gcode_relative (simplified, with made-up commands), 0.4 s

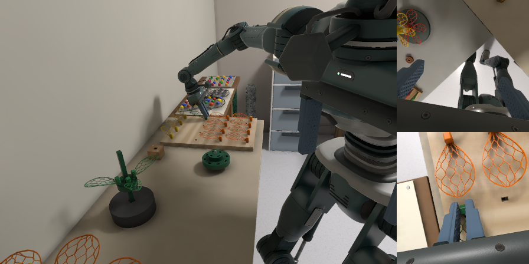R 184 -662 30, -33 19 -93, 53 85 -1, 10. L 311 237 345, 0 0 -100, -1 -100 0, 110. Base. Camera 512 404 518, -23 -86 -46, -95 30 -9

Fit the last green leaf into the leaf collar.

T1 G91 G1 X0.9 Y0.5 Z15.5 A0.0 B0.0 C0.0 S7.7
